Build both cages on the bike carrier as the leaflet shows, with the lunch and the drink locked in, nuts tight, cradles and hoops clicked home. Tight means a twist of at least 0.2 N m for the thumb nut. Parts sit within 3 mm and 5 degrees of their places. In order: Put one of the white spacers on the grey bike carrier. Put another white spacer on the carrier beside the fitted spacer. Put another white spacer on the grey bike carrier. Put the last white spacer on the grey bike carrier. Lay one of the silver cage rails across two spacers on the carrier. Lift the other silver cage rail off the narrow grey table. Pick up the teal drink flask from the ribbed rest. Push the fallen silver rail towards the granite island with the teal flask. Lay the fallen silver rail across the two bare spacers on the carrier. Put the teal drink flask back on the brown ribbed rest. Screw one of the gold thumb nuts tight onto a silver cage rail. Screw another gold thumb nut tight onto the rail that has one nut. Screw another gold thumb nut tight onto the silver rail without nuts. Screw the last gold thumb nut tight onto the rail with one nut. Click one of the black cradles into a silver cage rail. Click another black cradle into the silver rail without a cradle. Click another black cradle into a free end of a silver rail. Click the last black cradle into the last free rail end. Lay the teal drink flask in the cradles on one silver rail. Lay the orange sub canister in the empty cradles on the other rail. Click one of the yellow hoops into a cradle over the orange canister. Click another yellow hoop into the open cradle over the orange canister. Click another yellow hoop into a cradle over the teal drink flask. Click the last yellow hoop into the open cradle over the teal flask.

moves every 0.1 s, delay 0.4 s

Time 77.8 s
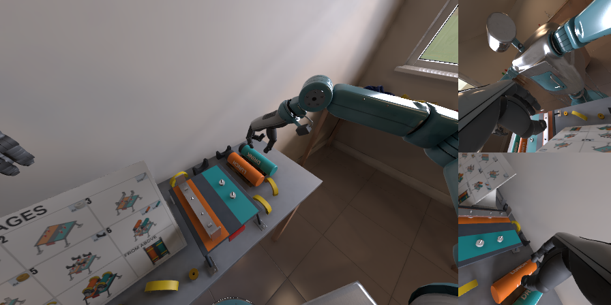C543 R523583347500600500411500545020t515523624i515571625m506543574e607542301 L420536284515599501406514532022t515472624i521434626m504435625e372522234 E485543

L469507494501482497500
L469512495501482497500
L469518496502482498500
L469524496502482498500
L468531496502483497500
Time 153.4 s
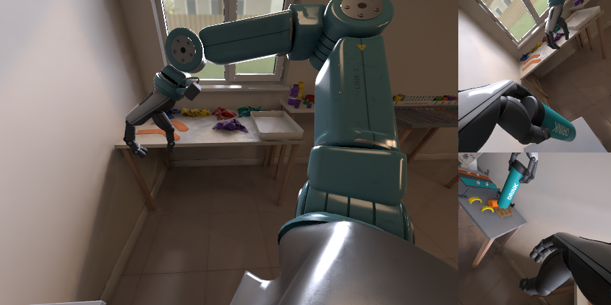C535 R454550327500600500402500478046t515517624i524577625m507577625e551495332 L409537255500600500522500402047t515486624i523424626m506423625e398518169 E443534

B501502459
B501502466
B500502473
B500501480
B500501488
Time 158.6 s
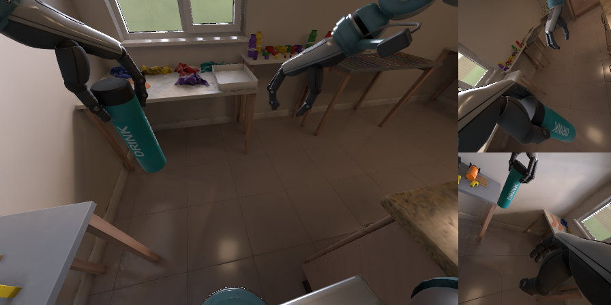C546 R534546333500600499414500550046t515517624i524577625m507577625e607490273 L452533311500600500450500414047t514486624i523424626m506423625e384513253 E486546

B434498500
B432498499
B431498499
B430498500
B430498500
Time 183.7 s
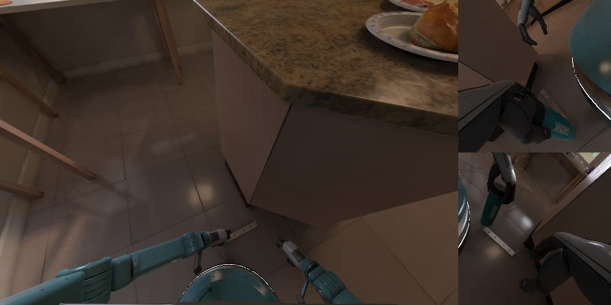C557 R559696249500600500457500590046t515517624i524577625m507577625e591592188 L488708261502600501409502458047t516487624i525425626m507424625e422606233 E500557

L495506498500500501500
L493506497
L492507497500500500500
L493506497
L492506496500499501500
L493506496500499501500t502462490
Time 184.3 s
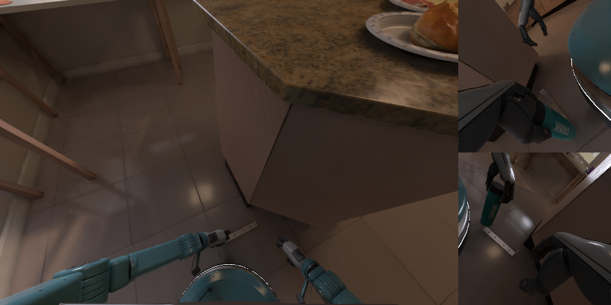C557 R559696249500600500457500590046t515517624i524577625m507577625e591592188 L487708261503600501409504458047t517487624i525425626m507424625e421606232 E500557

L492506496500500501500
L493506497
L494506497499500501500
hold
hold
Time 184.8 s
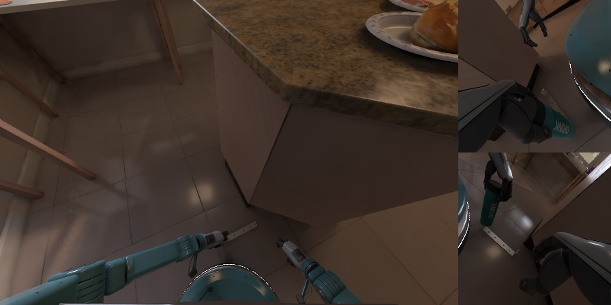C557 R559696249500600500457500590046t515517624i524577625m507577625e591592188 L485708260506600503410507458047t517487624i524425626m507424625e419606231 E500557

hold
L501505501498500505500
L505505503497500507500
L507505503496500508500t501462489i498518496m499517495
L507505503496500509500
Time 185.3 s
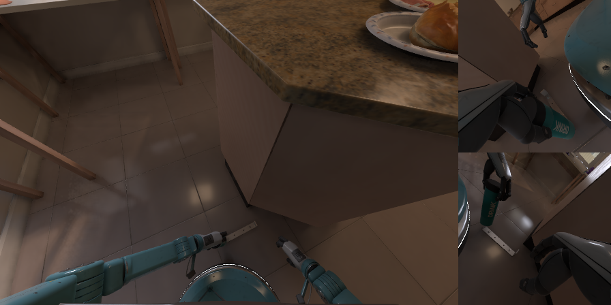C557 R559696249500600500457500590046t515517624i524577625m507577625e591592188 L484708259508600503410508458047t517487624i524425625m507424625e419606231 E500557

L507506503496500509500
L507506503497500509500
L507507503497500509500
L507507503496500509500
L506509503496501509500
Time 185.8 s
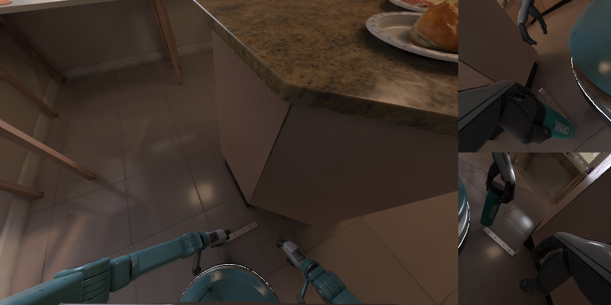C557 R559696249500600500457500590046t515517624i524577625m507577625e591592188 L488708261498600498409498458047t517487624i524425625m506424624e424607233 E500557

L505510503496501509500
L504511502496500509500
L503511501496500509500
L498511499
L494510498
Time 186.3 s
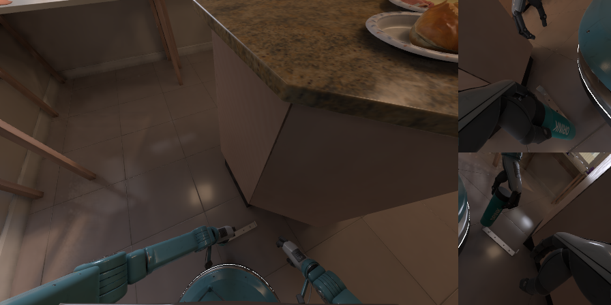C557 R559696249500600500457500590046t515517624i524577625m507577625e591592188 L494709264486599493410484459047t516487624i524425625m506424624e433607237 E500557

hold
L492509496499500502500
hold
hold
L491509496
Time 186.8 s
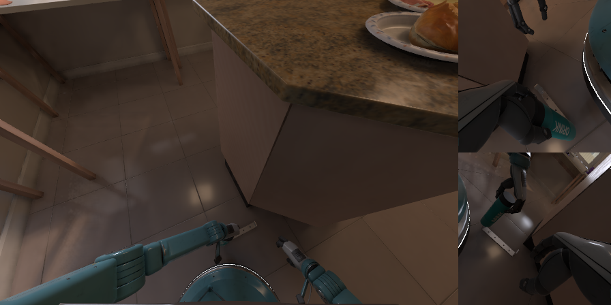C557 R559696249500600500457500590046t515517624i524577625m507577625e591592188 L497709265478597489412476459047t516487624i524425625m506425624e439607240 E500557

L490509495
L489509495
L489510495
L488510495
L488510495
L489510495
hold
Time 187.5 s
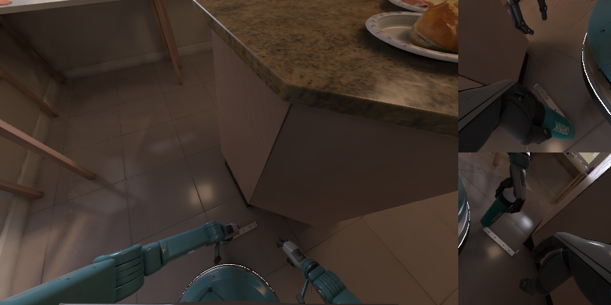C557 R559696249500600500457500590046t515517624i524577625m507577625e591592188 L497709265479597489412477459047t516487624i524425625m506425624e438607239 E500557

hold
L490511496499500504500
hold
L489511495498500504500
hold
L488511495
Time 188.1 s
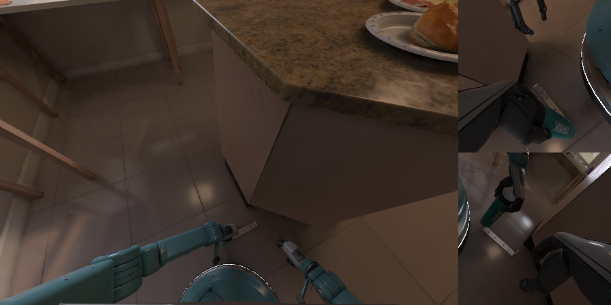C557 R559696249500600500457500590046t515517624i524577625m507577625e591592188 L496709265479597490412477459047t516488624i524426625m506425624e437607239 E500557

L488511495
hold
hold
hold
hold
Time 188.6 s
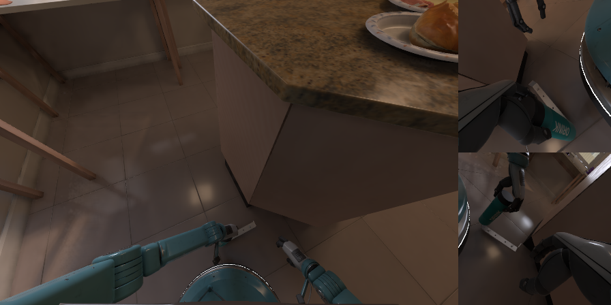C557 R559696249500600500457500590046t515517624i524577625m507577625e591592188 L493711263475596488413473459047t516487624i525425626m506424625e438607239 E500557

hold
hold
R492501504499500502500 L496499498502500497500
R484501509498500504500 L491498495503500495500
R480501512498500505500 L488498494503500494500
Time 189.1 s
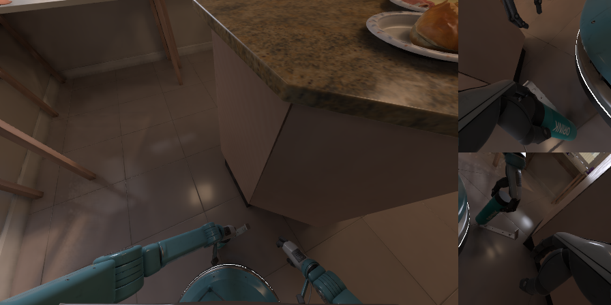C557 R559696249500600500457500590046t515517624i524577625m507577625e591592188 L493712263475596488413472459047t516487624i525425626m506424625e438607239 E500557

R480501511498500505500 L489498494503500493500
R479501511497500505500 L489498495504500493500
R479501512497500506500 L489498495504500493500
R479501512498500506500 L489499495503500493500
R480501511498500505500 L489499495503500493500
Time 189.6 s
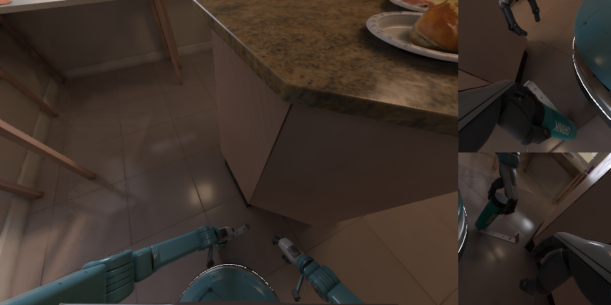C557 R552697252495600497457500590046t515517624i524577625m507577625e591595193 L490711262482598492411480458047t516487624i525425626m506424625e430607235 E500557

R479501512497500505500 L489500494503500494500
R479501512497500506500 L489501495503500494500
R479501512498500506500 L490501495502500494500
R480501512498500505500 L489501495502500494500
R479501512498500505500 L490501495503500494500
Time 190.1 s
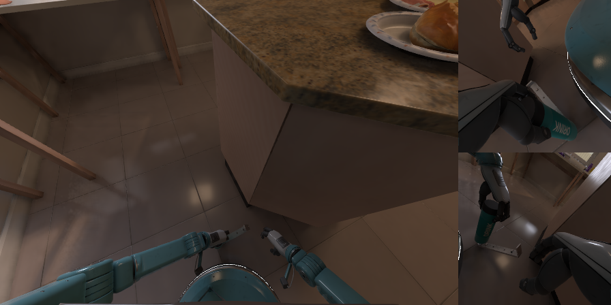C557 R541697258485599493457500590046t515517624i524577625m507577625e589599201 L484710259494600498410494457047t516487624i525425626m506424625e421606230 E500557

R479501511498500505500 L489502495503500494500
R479501511497500506500 L489503495503500494500
R479501512497500506500 L489502496502500495500
R480501513498500505500 L490503495502500495500
R480501512498500505500 L491503496502500495500
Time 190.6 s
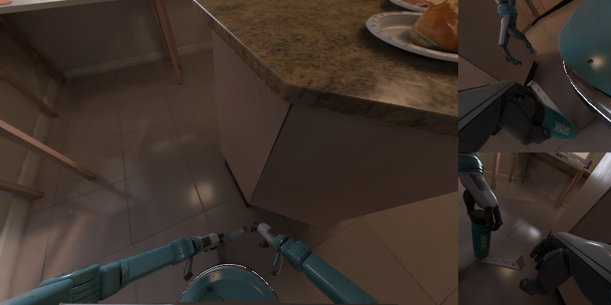C557 R529698264476596488457500590046t515517624i524577625m507577625e587603211 L479710256505600503410505457047t516487624i525425626m506424625e416605228 E500557

R481501511498500505500 L491504495502500496500
R483501509498500505500 L493504497502500496500
R490501505 L496503497
R497500502 Lt503463490i497519495m500519494
L500499500
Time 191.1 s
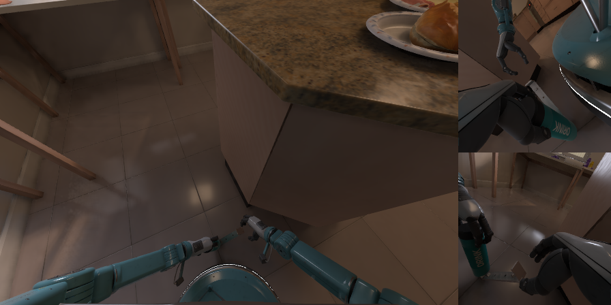C557 R517698270466593484457500590046t515517624i524577625m507577625e583605223 L474712254513599507411515458047t516487624i525425626m506424625e415605228 E500557

hold
hold
R496506497499501502500
R492513494498502503500
R491516493498503504500
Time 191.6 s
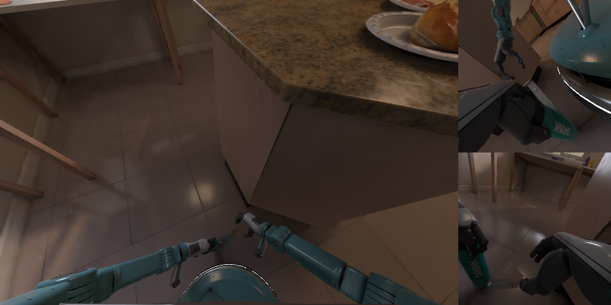C557 R514698272463591483457500590046t515517624i524577625m507577625e582605226 L472713253516598508411518458047t516487624i524425625m506424625e416605228 E500557

R491515493498502504500
R492514495499501503500
R494512497499501502500
R495510497
R495510498
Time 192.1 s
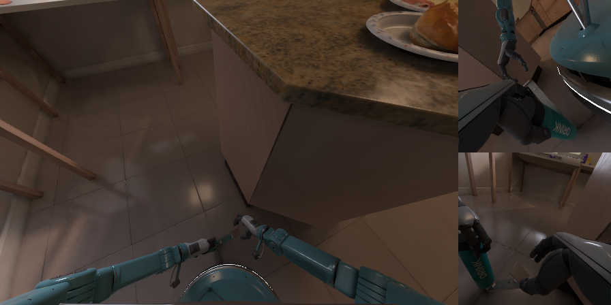C557 R510703270458589482460500592046t515517624i524577625m507577625e578606232 L472713253516598508411518458047t516487624i524425625m506424625e416605228 E500557

R495510497
R496508499
R498505499
hold
hold
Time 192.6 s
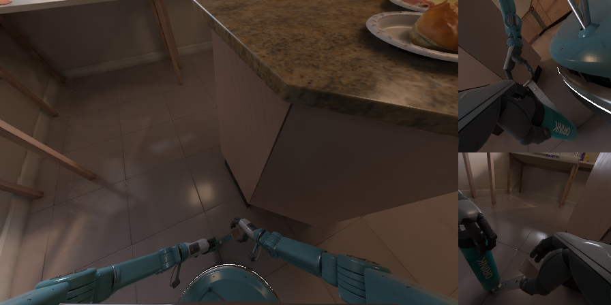C557 R507709268456588481461500592046t515517624i524577625m507577625e569607237 L472713253516598508411518458047t516487624i524425625m506424625e416605228 E500557

hold
Rt500505500i500495500m500495500
R500500500
Rt500505500m500495500
Rt500504500i500495500m500495500
Rt500504500m500495500
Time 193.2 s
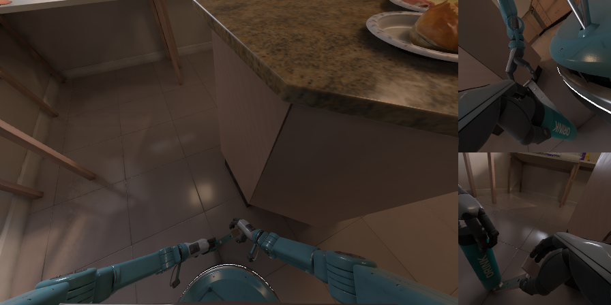C557 R506711268456588481461500592045t515517624i524577625m507577625e567607238 L472713253516598508411518458047t516487624i524425625m506424625e416605228 E500557

Ri500496500m500495500
Rt500504500i500496500m500494500
Rt500504500i500496500m500494500
Rt500499500i500496500m500499500
Ri500495500
